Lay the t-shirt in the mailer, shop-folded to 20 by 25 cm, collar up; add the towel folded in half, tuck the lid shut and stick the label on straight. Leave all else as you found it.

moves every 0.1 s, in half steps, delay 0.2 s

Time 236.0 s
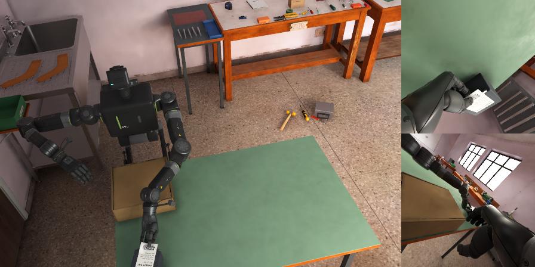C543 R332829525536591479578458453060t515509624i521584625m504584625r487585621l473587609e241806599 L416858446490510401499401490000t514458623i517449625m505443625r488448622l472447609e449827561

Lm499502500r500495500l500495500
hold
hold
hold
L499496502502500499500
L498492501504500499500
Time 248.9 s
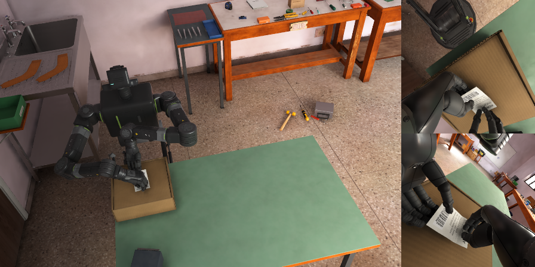C543 R397848523507600502598493520004t516538624i521556625m504556625r487557621l472559609e304829542 L394845544521550416520414454015t514466623i518435626m504436626r487429622l473427609e461800562

L496488532r500504500l499504500e494472500
Rt496497500 L501478535i500501500m500503498r500504500l500504500e499450504
Rt495496500 L504472536r500503500e500450506
Rt497497500 L505474534r500502500l500502500e499470504
L503482520e502488501
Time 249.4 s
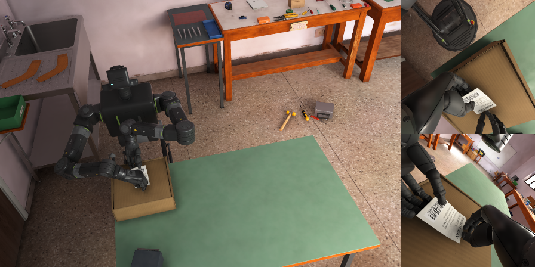C543 R397848523507600502598493520004t515538625i521556625m504556625r487557621l472559609e304829542 L393842552521550416520414454014t515468624i521438626m504439625r487436622l472434609e458793562

hold
Lm500499500
hold
hold
Lm500499501
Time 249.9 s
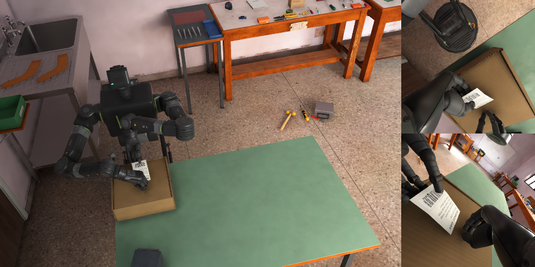C543 R397848524507600502598493520004t515537624i521556625m504556625r487557621l472559609e304829542 L394839555521550416520414454014t515468624i521438626m504440624r487437622l472436609e458791562

R500500500 L501496502
R498494501 L501492502
R498486501 L501486502
R501480502 L499484502
R494480502t501501500 L500486500m499500500
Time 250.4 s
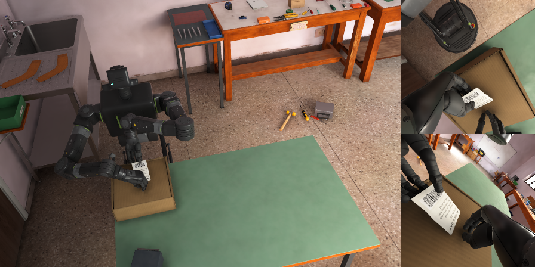C543 R397848523507600502598493520005t514536624i521556625m504556625r487557621l472559609e304829542 L394839555521550416520414454015t515468624i521438626m504438625r487437622l472436609e458791562

R482482496t502502500 L499490498
R471482491 L500492494
R466484490 L500492494500502500500
R466484490 L500492494
R466484490 L500494494500502500500m501500500
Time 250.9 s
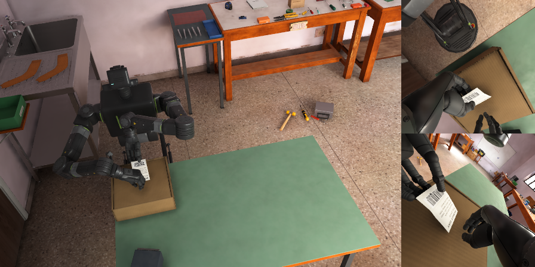C543 R394844522507600502598493520005t515537625i521556625m504556625r487557621l472559609e302827541 L394836554521550416520414454015t515468624i521438626m503438625r487437622l472436609e458789563

R464486491 L503496487498504501500
R458490491 L503498474
R459492492 L505498465500504500500
R457490493e467492509 L506500459500504500500
R455492494 L506500459500506500500
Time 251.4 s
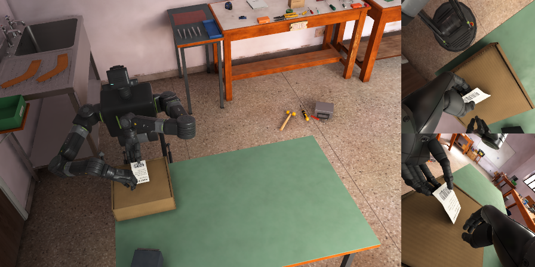C543 R385841520507600501598493520004t515537625i521556625m504556625r487557621l472559609e296826543 L394835551519550415519414454015t515468624i521438626m504438625r487437622l472436609e460789564

R454492492 L506500461500506500500
R465494495 L504498470
R483494498 L504498484
hold
hold
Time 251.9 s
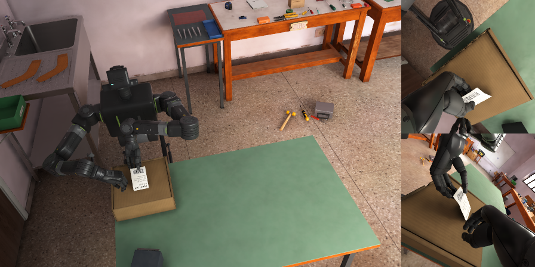C543 R374839517507600501598492520004t515537625i521556625m504556625r487557621l472559609e288825546 L395836540516550415517414452015t515468624i521438626m504438625r487437622l472436609e464792565

hold
hold
L501502502
L501506504
L501510504
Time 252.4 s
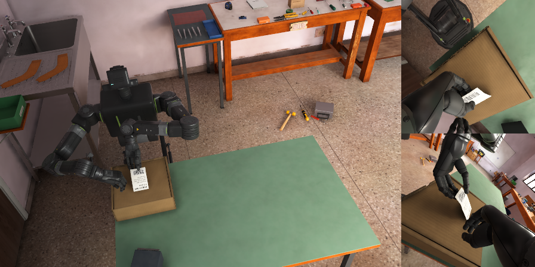C543 R373839517507600502598493520004t515537625i521556625m504556625r487557621l472559609e288825546 L395836540516550415517414453015t515468624i521438626m504438625r487437622l472436609e464792565

L502510506
R501498502 L502512506
L500514508
L501514510m499500500
L501514510
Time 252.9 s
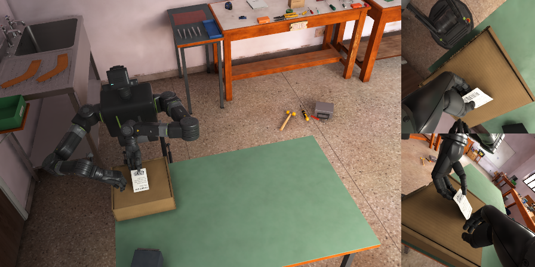C543 R373839517507600502598493520004t515537625i521556625m504556625r487557621l472559609e288825546 L395839541516550415517414453015t515468624i521438626m504438625r487437622l472436609e464793564

L500516508
L500518508
L500518508
L500516508m501500500
hold
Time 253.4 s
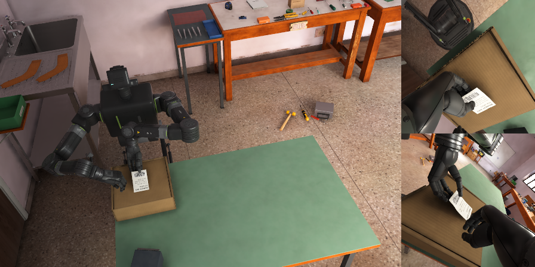C543 R373839517507600502598493520004t515537625i521556625m504556625r487557621l472559609e288825546 L395843543516550415517414453015t515468624i521438626m503438625r487437622l472436609e464796564

L501502504
hold
hold
hold
L502496499t500506500i500495500m500495500r500495500l500495500
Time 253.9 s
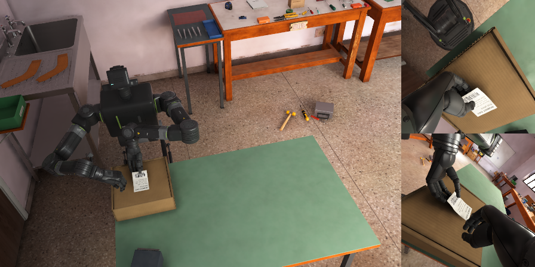C543 R373839517507600502598493520004t515537625i521556625m504556625r487557621l472559609e288825546 L395845543516550415517414453015t515468624i521438626m504438625r487437622l472436609e463797564

L502492499t500511500i500489500m500488499r500489500l500490500
L501490498t500516500i500485500m500483499r500489500l500487500
L502490499t500517500i500483500m500477499r500487500l500484500
L502494499t500513500m500477499r500487500l501490500
L502494499m500477499l501494500
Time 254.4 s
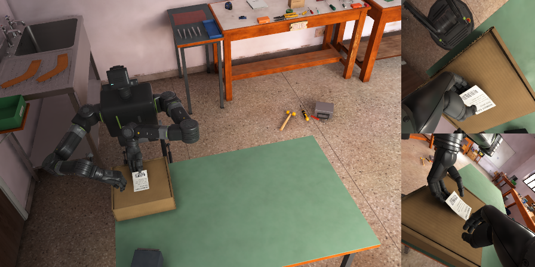C543 R373839517507600502598493520004t515537625i521556625m504556625r487557621l472559609e288825546 L395844542516550415518414453039t515481625i521425626m504428624r487426622l472424610e464796564

L502496499m500479500l500497499
L502498501m500480500
L501498504
L501498504m500484501
L501496502
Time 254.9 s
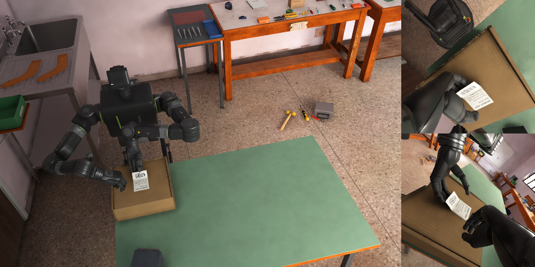C543 R373839517507600502598493520004t515537625i521556625m504556625r487557621l472559609e288825546 L395842541516550415518414453060t515491625i521416626m504415623r487415622l473414609e464795564

L502496499
L502496499m500490500
L502496501m500494500
Lm500496501
Lm500499501
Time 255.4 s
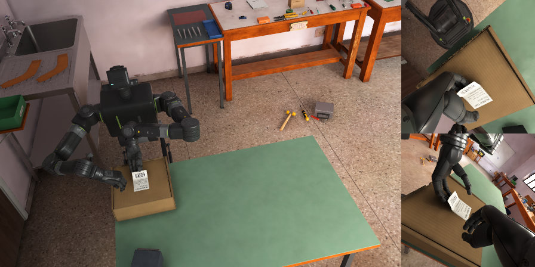C543 R373839517507600502598493520004t515537625i521556625m504556625r487557621l472559609e288825546 L396840541516550415518414453065t515491625i521416626m504407625r487415622l473414609e465795564

Lm500502501
Lm500504500
Lm500505500
Lm500506499
Lm500505500
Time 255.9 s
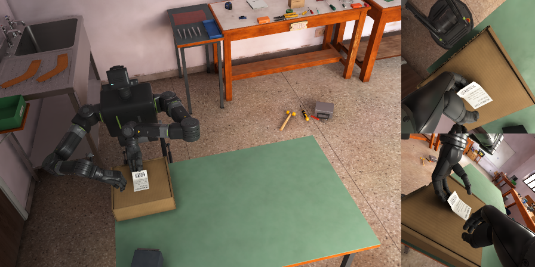C543 R373839517507600502598493520004t515537625i521556625m504556625r487557621l472559609e288825546 L396840541516550415518414452064t515491625i521416626m504409626r487415622l473414609e465795564

R505498503 Lm500504500
R523504508 Lm500502500
R545510513
R557512518501500502500
R559512517 Li500499499m500501499
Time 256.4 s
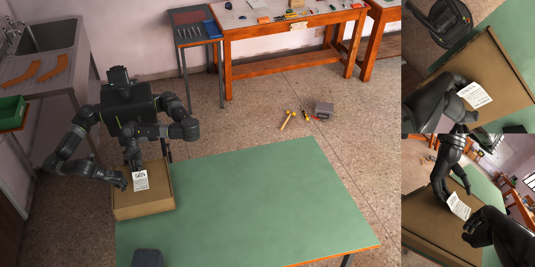C543 R376840518507600502598493520004t515537625i521556625m504556625r487557621l472559609e289825545 L396840541516550415517414453061t515491625i521416626m504415626r487415622l473414609e465795564

R557512518499502502500
R557514518 L501498502
R559512517
R560512515 Li500500501
R559510513e543496491
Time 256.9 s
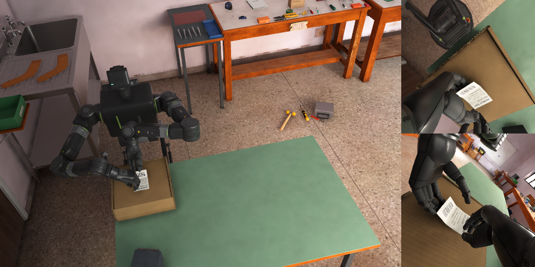C543 R390844522505600501598494520004t515537625i521556625m504556625r487557621l472559609e299827542 L396840541516550415518414453061t515491625i521415625m504416625r487415622l473414609e465795564

R556510514e541496491
R534510510 L501498502m500500501
R514512505
R501512502
R499512502
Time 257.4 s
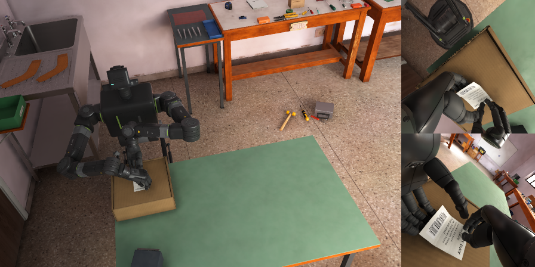C543 R402847524505600501598495519004t515537625i521556625m504556625r487557621l472559609e308827540 L396840541516550415518414453061t515491625i521415626m504415625r487415622l473414609e465795564

hold
hold
R501506502
R501504502
R494496502 Lm500500499
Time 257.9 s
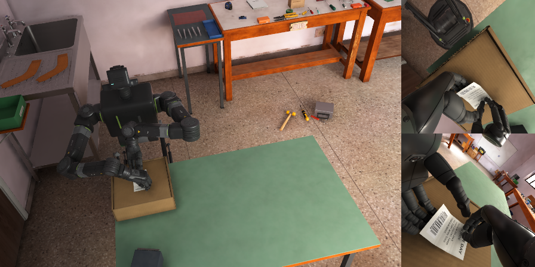C543 R402848524506600501598494520004t515538624i521556625m504556625r487557621l472559609e308828540 L396840541516550415517414453061t515491625i521415626m504416626r487415622l473414609e465795564

R485488500
R466486497
R453492494 Lm501500500
R462502496
R483508498
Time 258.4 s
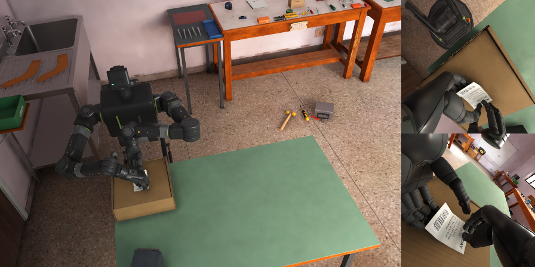C543 R396847523506600501598494520004t515537625i521556625m504556625r487557621l472559609e304828541 L396840541516550415518414453061t515491625i521415626m504416625r487415622l473414609e465795564

R498508501
R500510500
R499506502
hold
Rt500499500
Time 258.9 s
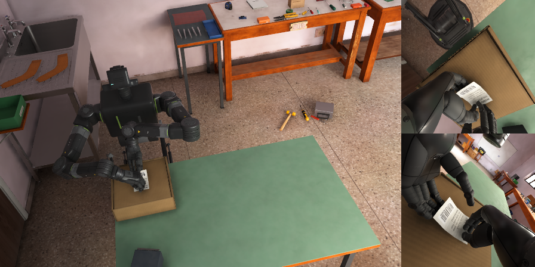C543 R394848523506600501598494520004t515538624i521556625m504556625r487557621l472559609e301829542 L396840541516550415518414453061t515491625i521415626m505416625r487415622l473414609e465795564

Lm499500501
hold
hold
Rt500498500
Rt500498501
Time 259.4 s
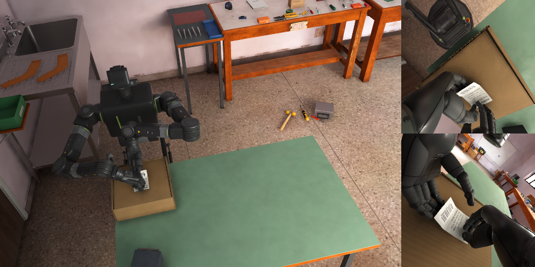C543 R394848523506600501598494520003t515538624i521556625m504556625r487557621l472559609e301829542 L396840541516550415517414453061t515491625i521415626m504416626r487415622l473414609e465795564

Rt500497501 L499498504
L500496506m500500499
L498496507
L498498507
Rt500497501 L498498509
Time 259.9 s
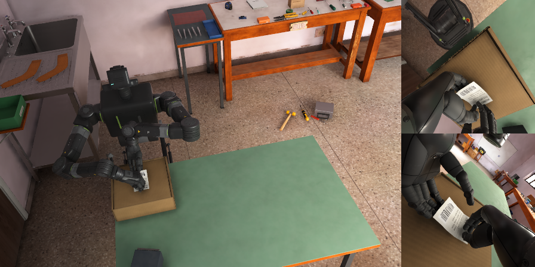C543 R394848523506600501598494520003t515538624i521556625m504556625r487557621l472559609e301829542 L396840541516550415517414453060t515491625i521415626m504416626r487415622l473414609e465795564

L501496510
L500496508
Rt498496501
hold
hold
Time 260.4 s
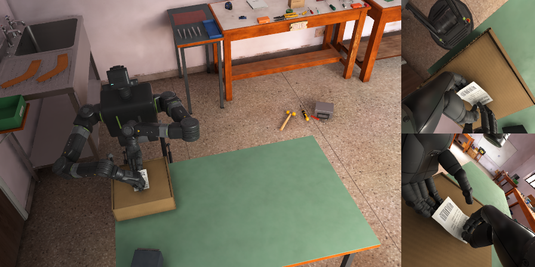C543 R394848523506600501598494520003t517538624i521556625m504556625r487557621l472559609e301829542 L396840542516550415517414453061t515491625i521415626m504416625r487415622l473414609e464794564

hold
R500508500t498495501
Rt497495501
R500512500
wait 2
Rt496495501 Li500496500m500508501r500495500l502503501
hold
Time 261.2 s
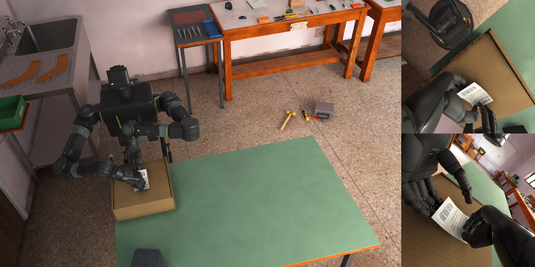C543 R394848523506600501598494520004t516538624i521556625m504556625r487557621l472559609e302829542 L395840543516550415517414453061t515491625i521415626m504416625r487415622l473414609e464794564

Lm500508500l501502501
Ll500500501
Rt495494501 Ll499498500
Lm500501500l499496499
Rt495494502 Ll498494498
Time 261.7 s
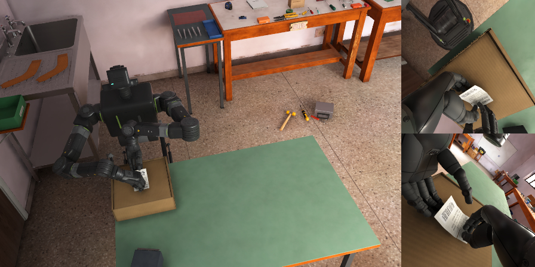C543 R394848523506600501598494520004t516538624i521556625m504556625r487557621l472559609e302829542 L395840542516550415517414453058t515491625i521412626m504425625r487410622l474415610e464794564

Rt494494502 Ll499497499
hold
hold
Rt494493501 Ll501501501
hold
Ll500499500
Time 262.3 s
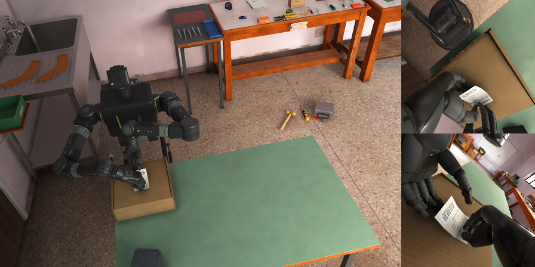C543 R394848523506600501598494520004t516538625i521556625m504556625r487557621l472559609e302829542 L395840543516550415517414453057t515491625i521412626m504426625r487410622l473411609e464794564

Ll499497499
L499498504
hold
L500498506
L499500504
Rt494493500 L500500506
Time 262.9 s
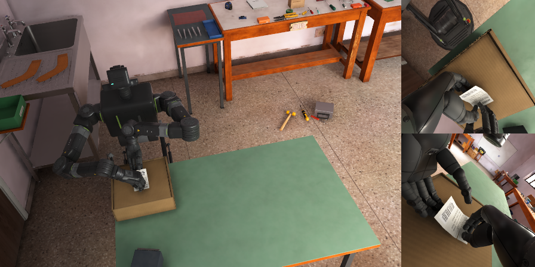C543 R394848523506600501598494520004t516538625i521556625m504556625r487557621l472559609e302829542 L395840543516550415518414453057t515491625i521412626m504426625r487410622l473409609e464794564

L499500504
L500498506
Rt493493501 L500498506
L500498506
L499498504
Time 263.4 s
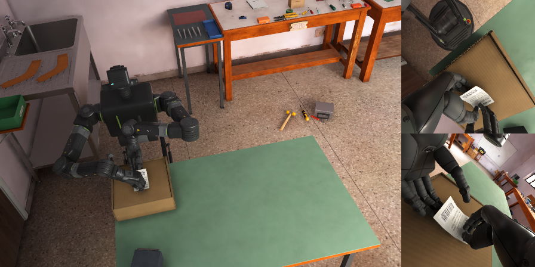C543 R394848523506600501598494520004t516537624i521556625m504556625r487557621l472559609e302829542 L395840544516550415517414453057t515491625i521412626m504426625r487410622l473409609e464794564

Rt493493502
hold
hold
hold
hold
hold
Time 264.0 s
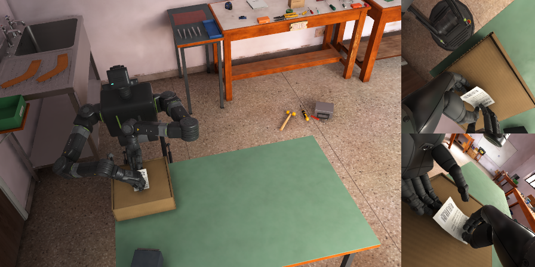C543 R394848523506600501598494520004t515537624i521556625m504556625r487557621l472559609e302829542 L395840545516550415517414453057t515491625i521412626m504426625r487410622l473409609e463794564

L500500500
L499500498
hold
hold
hold
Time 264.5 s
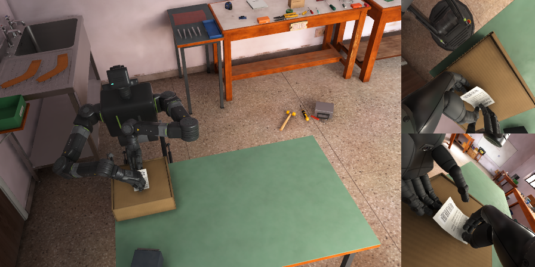C543 R394848523506600501598494520004t515537624i521556625m504556625r487557621l472559609e302829542 L395840545516550415517414453057t515491625i521412626m504426625r487410622l473409609e463794564

L499498504
L498498509
L499498513
L499500513
L499500513
L497498513
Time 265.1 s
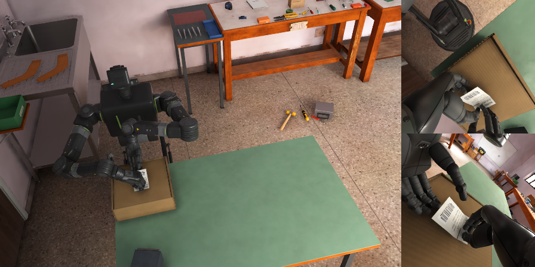C543 R394848523506600501598494520004t515537624i521556625m504556625r487557621l472559609e302829542 L395840547516550415517414453057t515491625i521412626m504426625r487410622l473409609e463794564

L498496515
L498494517
R498510499t494493501 L501492520
L503490520500502500500
L513482519500506500500
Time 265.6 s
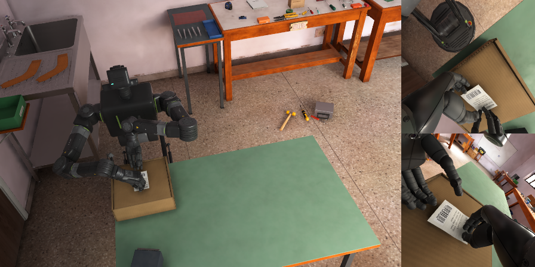C543 R394848523506600501598494520004t515537624i521556625m504556625r487557621l472559609e302829542 L394840550516550415518414453057t515491625i521412626m504426625r487410622l473409609e462794563

R499508498 L524472519502508499500
L532466520502510499500
L536466519501512498500
R498506499 L536466517501512498500
L538466517503512497500
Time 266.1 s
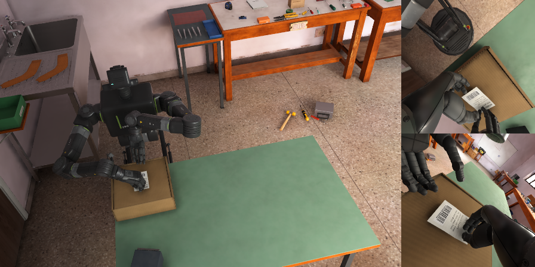C543 R394848523506600501598494520005t515537624i521556625m504556625r487557621l472559609e302829542 L399834555510551414514414451057t515491625i521412626m504426625r487410622l473409609e467791566

L554474515503516497500
Rt496494500 L572482512503520497500
R499506498 L584486511503520497500
Rt497494501 L586486510503520495500
Rt498496501 L584488511503522495500e587522601
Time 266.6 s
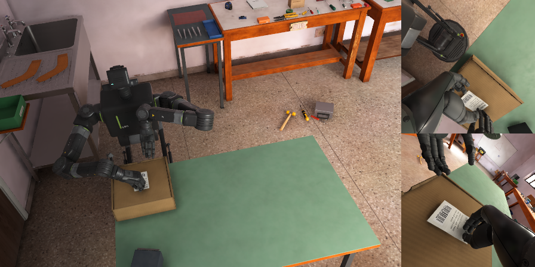C543 R394848523506600501598494520005t513536624i521556625m504556625r487557621l472559609e302829542 L412828558499553415505415447057t515491625i521412626m504426625r487410622l473409609e482790576

L581488509503522495500e579522607
Rt499497501 L583486509503520497500
L583486509505520497500
Rt499498501 L583488509505522495500
L577488508503520495500
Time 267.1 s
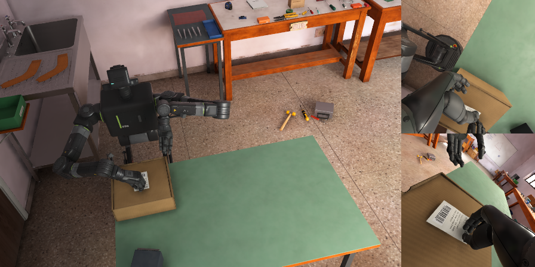C543 R394848523506600501598494520006t513536624i521556625m504556625r487557621l472559609e302829542 L433825560485555418493417445057t515491625i521412626m504426625r487410622l473409609e503796602

Rt500498501 L550492507501514498500
hold
Rt500499501
hold
Rt500499500 L498498501
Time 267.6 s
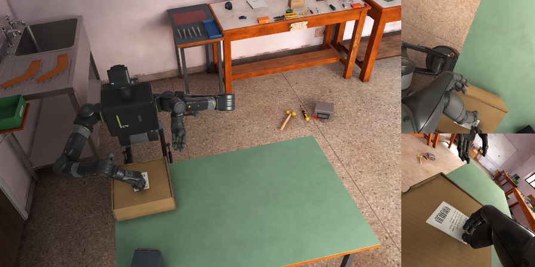C543 R394848523506600501598494520006t514536625i521556625m504556625r487557621l472559609e302829542 L445823562476557421485418445057t515491625i521412626m504426625r487410622l473409609e511801622

Rt500499500
R499506502
R499500502t501499500
R497494505
R497488505
R496484507t501500500
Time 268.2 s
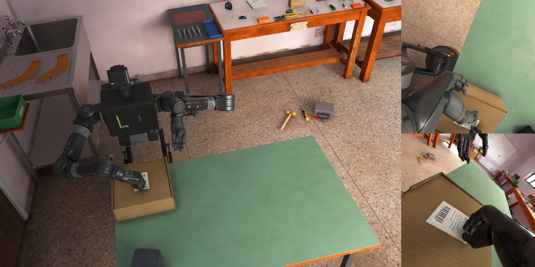C543 R394848523505600501598495520005t514537624i521556625m504556625r487557621l472559609e302828542 L445823562477557421485418445057t515491625i521412626m504426625r487410622l473409609e511801622

R492488523t500501500
R486494539
R482500550t500501500
R482502548
R488508532 L498498501
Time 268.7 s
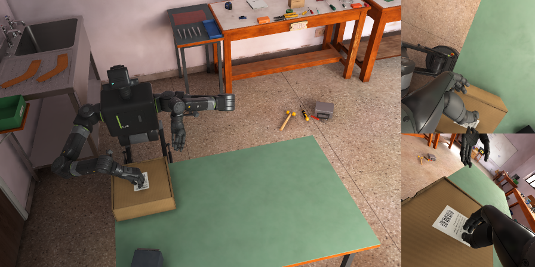C543 R392846528506600501598494520005t515537625i521556625m504556625r487557621l472559609e300828542 L445823562477557421485418445057t515491625i521412626m504426625r487410622l473409609e511801622

R493512514
R497514503
R498514501
hold
R499508502
